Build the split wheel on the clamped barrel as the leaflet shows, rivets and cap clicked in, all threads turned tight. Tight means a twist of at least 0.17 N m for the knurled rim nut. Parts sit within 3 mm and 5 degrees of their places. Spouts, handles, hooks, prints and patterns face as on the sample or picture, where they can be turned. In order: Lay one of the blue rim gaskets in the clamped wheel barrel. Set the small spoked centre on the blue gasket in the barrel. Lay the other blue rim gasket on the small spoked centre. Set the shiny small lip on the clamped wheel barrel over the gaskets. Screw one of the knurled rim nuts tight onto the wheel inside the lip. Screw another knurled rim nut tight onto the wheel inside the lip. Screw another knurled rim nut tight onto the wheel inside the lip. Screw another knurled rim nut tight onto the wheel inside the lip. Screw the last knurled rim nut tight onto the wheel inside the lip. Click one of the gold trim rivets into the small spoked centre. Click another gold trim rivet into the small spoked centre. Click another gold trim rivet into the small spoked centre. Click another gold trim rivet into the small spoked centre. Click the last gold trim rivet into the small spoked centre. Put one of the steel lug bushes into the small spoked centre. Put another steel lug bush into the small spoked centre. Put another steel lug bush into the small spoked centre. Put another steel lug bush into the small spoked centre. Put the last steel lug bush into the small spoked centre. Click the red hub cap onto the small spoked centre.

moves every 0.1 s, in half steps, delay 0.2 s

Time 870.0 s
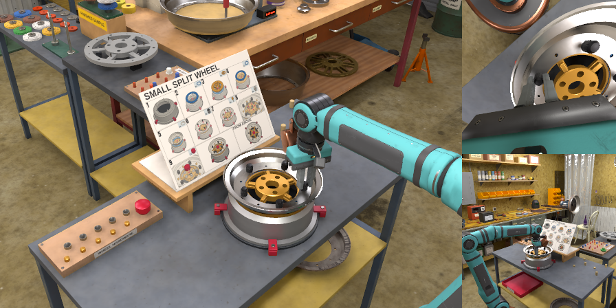C537 R554723511500600500401500483018

R500500498500650500500
R501500497500650500500
R501500497500650500500
R500500497500650500500
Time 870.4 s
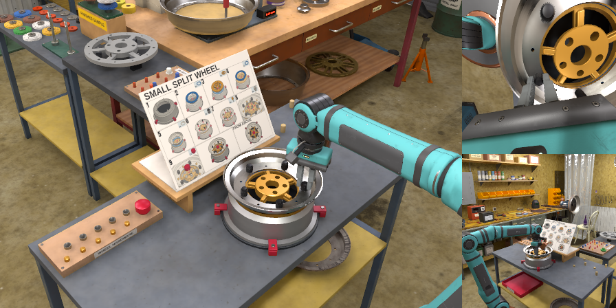C537 R554723511500600500421500562018

R499500497500650500500
R501500498500650500500
R500500498500650500500
R500500498500642500500
